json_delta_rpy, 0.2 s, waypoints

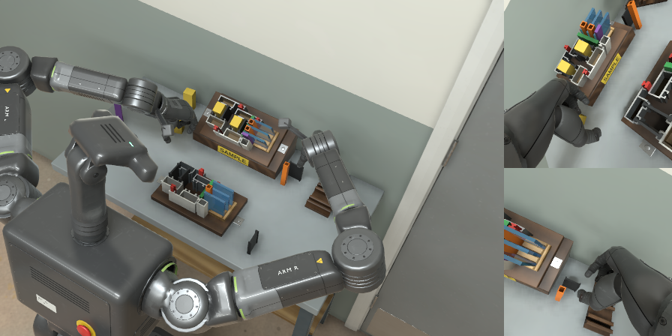R 605 -206 111, 0 28 -96, 100 -2 0, 14, tips 15 26 124, 15 67 125, 7 44 74, -10 40 66, -21 39 60. L 498 114 106, 3 11 -99, -90 43 2, 32, tips 15 -14 124, 15 -79 125, 7 -43 74, -10 -41 66, -21 -39 60. Base. Camera -345 -509 1277, 57 27 -78, 50 -86 7

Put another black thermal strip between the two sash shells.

{"right": {"position": {"x": 13.3, "y": 20.1, "z": -33.6}, "rotation": {"roll": 3.4, "pitch": -0.4, "yaw": -0.3}, "thumb": {"thumb_x": 0.2, "thumb_y": 0.0, "thumb_z": 0.0}, "index": {"index_x": -0.4, "index_y": -0.3, "index_z": 0.0}, "middle": {"middle_x": -0.1, "middle_y": -0.9, "middle_z": 0.1}, "ring": {"ring_x": 0.0, "ring_y": 0.0, "ring_z": -0.9}, "little": {"little_x": 0.2, "little_y": -0.1, "little_z": 0.0}}, "left": {"position": {"x": 44.9, "y": 22.1, "z": 1.6}, "rotation": {"roll": 3.1, "pitch": -1.9, "yaw": -14.3}, "thumb": {"thumb_x": -0.4, "thumb_y": -0.6, "thumb_z": 0.0}, "index": {"index_x": 0.0, "index_y": 0.3, "index_z": 0.0}, "middle": {"middle_x": 0.0, "middle_y": -0.8, "middle_z": -0.5}, "ring": {"ring_x": 0.0, "ring_y": 0.0, "ring_z": -1.5}, "little": {"little_x": 0.0, "little_y": 0.0, "little_z": -0.1}}, "base": {"forward": -0.2, "left": 0.3, "turn_left": 0.0}}
